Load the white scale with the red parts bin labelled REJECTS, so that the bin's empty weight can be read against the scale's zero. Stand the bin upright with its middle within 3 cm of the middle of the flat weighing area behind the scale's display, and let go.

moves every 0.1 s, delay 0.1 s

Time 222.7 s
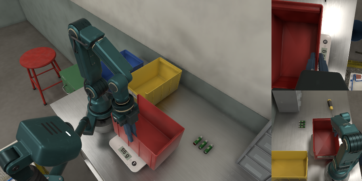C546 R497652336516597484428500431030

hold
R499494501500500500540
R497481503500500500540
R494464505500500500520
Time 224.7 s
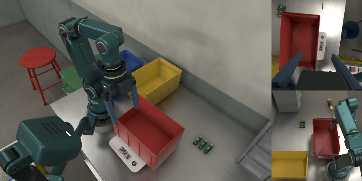C546 R492623340516597484428500431079

done
